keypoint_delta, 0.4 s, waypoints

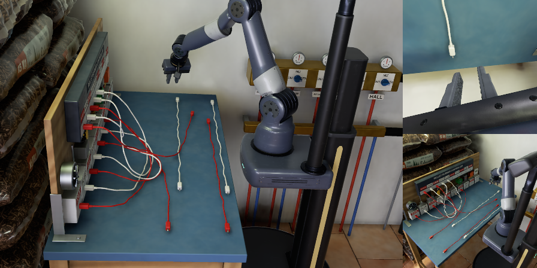R -76 782 1952, -18 86 47, -94 -1 -34, 28. Base. Camera 900, 3 47 88, 100 -6 0

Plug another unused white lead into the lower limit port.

R515554539524500497520500515 B500500500
